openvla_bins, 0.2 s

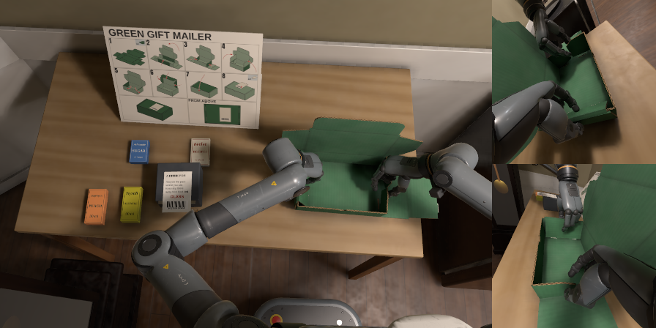R 375 67 1200, -16 62 77, -81 -53 26, 11, tips 17 27 123, 25 65 125, 6 43 75, -13 40 66. L 150 43 1212, -18 33 93, -95 18 -25, 10, tips 17 -29 123, 25 -67 124, 6 -44 73, -13 -40 65. Base. Camera 1213, -2 -35 -94

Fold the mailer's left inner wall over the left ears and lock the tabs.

128 128 128 128 128 128 25 129 130 128 128 125 128 128 128 128 128 128 129 128 128 128 128 128 128 25 128 128 128 128 128 128 128 128 128 128 128 128 128 128 128
